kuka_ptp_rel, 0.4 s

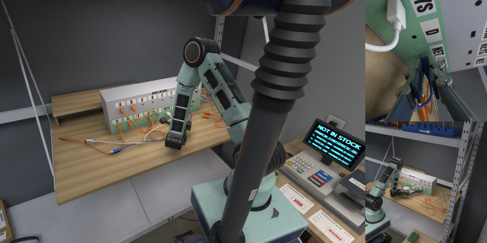R joints -12 49 17 133 53 -95 -98, 556 21 48, 87 -48 -8, 8 -3 100, 12. Torso joints 324. Camera -280 349 583, 78 -29 -56, -33 -94 4

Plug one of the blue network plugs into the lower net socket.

PTP_REL {A1 0.74, A2 0.48, A3 0.53, A4 -1.36, A5 -0.56, A6 0.32, A7 -1.17}
GRIP(0.0)
SET_torso({t1 1.0})
